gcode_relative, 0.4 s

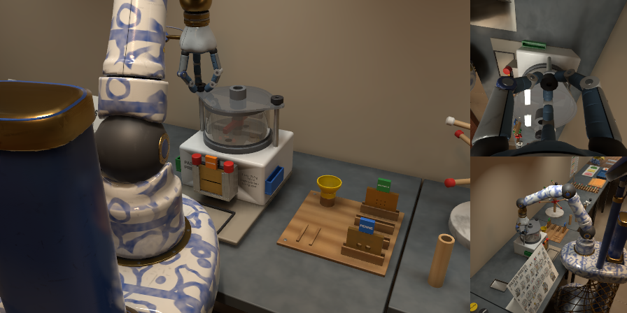R 524 37 258, -1 0 -100, 81 -59 -1, 23, tips 0 -18 146, 18 9 145, -17 9 146. Base. Camera -509 -299 654, 85 21 -48, 23 -97 -2

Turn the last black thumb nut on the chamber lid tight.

G91 G1 X0.8 Y-0.3 Z0.0 A-0.1 B0.2 C-22.8 S7.4
M100 (thumb) 0.0 -2.6 1.9
M100 (index) 2.2 1.8 2.1
M100 (middle) -2.7 0.8 1.3
